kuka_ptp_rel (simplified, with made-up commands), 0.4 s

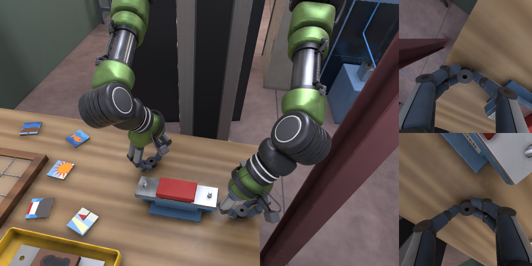R joints 5 -3 81 30 -105 49, 382 -196 23, 0 0 -100, 60 -80 0, 20, tips 0 -18 144, 12 18 146, -12 20 146. L joints -18 16 57 41 -57 103, 532 14 21, 0 0 -100, 24 -97 0, 20, tips 0 20 145, 12 -17 146, -12 -18 146. Torso joints 841. Base. Camera 788 -119 558, -68 7 -73, 7 100 4

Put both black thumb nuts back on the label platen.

R: PTP_REL {A1 0.80, A2 -1.71, A3 11.08, A4 4.06, A5 -4.57, A6 10.93}
R: GRIP(5.1)
R: SET_index({index_x 0.0, index_y -1.6, index_z -0.4})
R: SET_middle({middle_x 0.0, middle_y -2.2, middle_z -0.3})
L: PTP_REL {A1 -1.08, A2 -3.43, A3 13.91, A4 -4.77, A5 -5.81, A6 11.11}
L: GRIP(5.0)
